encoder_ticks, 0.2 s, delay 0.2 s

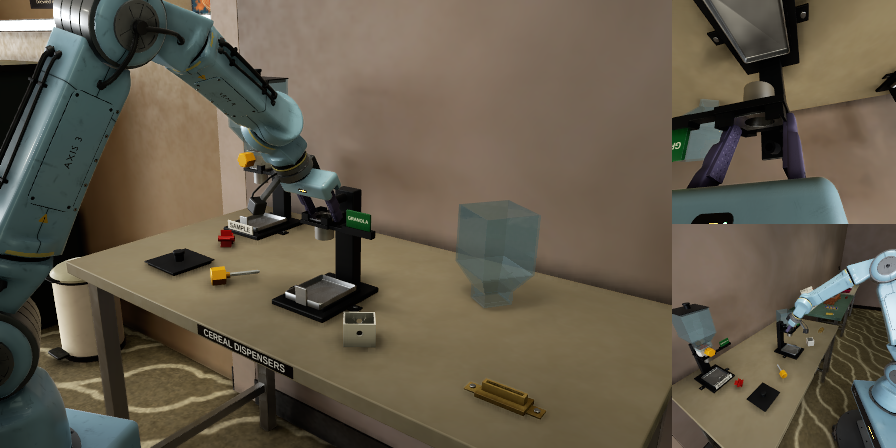R joints 50 22 30 106 -30 30 8, 555 -251 896, 46 -20 -87, 40 92 0, 50. Torso joints 342. Base. Camera -435 -568 1202, 92 25 -31, 27 -96 0
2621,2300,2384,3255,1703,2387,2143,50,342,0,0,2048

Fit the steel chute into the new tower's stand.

2623,2300,2388,3253,1708,2394,2139,65,342,0,0,2048
